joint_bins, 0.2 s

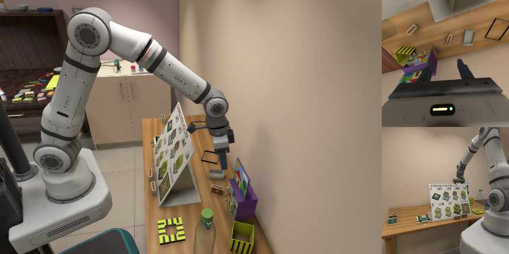R joints 28 21 107 -2 40 6, 532 -257 193, 18 -12 -98, 54 84 0, 60. Torso joints 440. Base. Camera 90 -715 734, 46 70 -55, 84 -54 3

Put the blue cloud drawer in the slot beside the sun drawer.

114 143 114 124 128 150 139 128 128 128 128
